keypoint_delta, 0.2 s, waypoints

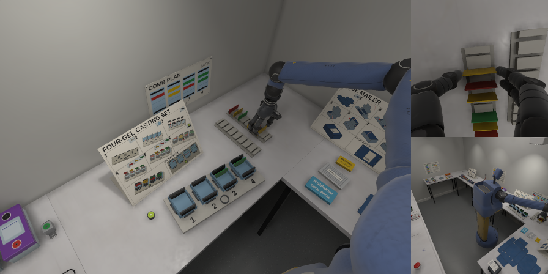R 351 953 876, 0 100 0, -85 0 -53, 76, tips 0 -47 177, 15 44 179, -15 57 178. Base. Camera 1001, 4 77 64, 100 -5 0

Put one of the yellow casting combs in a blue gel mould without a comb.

R500500500487500492513500508t500511498i500487498m500501500 B500500500
